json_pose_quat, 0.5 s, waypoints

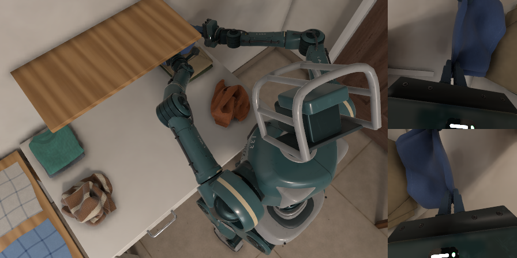R 708 -238 941, 93 27 -26, 27 -2 96, 8. L 710 -97 938, 90 -34 -27, -28 2 -96, 7. Base. Camera 4 403 1891, 32 -30 -90, -67 -74 1
{"right": {"position": [0.708, -0.238, 0.941], "rotation": [0.342, 0.505, 0.611, 0.505], "gripper": 0.008}, "left": {"position": [0.710, -0.097, 0.938], "rotation": [0.322, -0.481, 0.636, -0.510], "gripper": 0.007}, "base": [0.000, 0.000, 0.000]}

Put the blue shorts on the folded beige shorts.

{"right": {"position": [0.645, -0.236, 0.873], "rotation": [0.235, 0.581, 0.659, 0.416], "gripper": 0.004}, "left": {"position": [0.646, -0.095, 0.871], "rotation": [0.216, -0.559, 0.682, -0.419], "gripper": 0.004}}
